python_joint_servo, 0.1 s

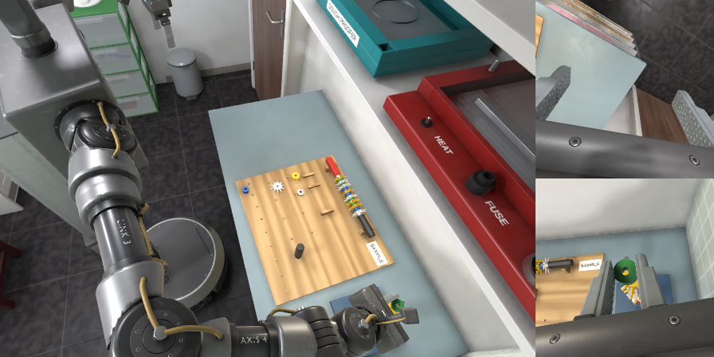R joints 54 101 -81 83 -9 11 -87, 455 -783 331, 80 -11 -59, -13 -99 0, 23. L joints 150 28 -119 137 -53 37 -162, 349 189 493, 0 0 -100, 0 100 0, 110. Torso joints 929. Base. Camera 144 -731 1017, 30 46 -83, 84 -54 1
right.servo_j([0.934, 1.761, -1.408, 1.453, -0.163, 0.199, -1.511])
right.gripper.move(0.023)
left.servo_j([2.614, 0.489, -2.074, 2.389, -0.925, 0.648, -2.830])
left.gripper.move(0.110)
torso.move(0.929)
base.move(0.000, 0.000, 0.000)

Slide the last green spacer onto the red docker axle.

right.servo_j([0.933, 1.714, -1.370, 1.405, -0.201, 0.196, -1.525])
right.gripper.move(0.000)
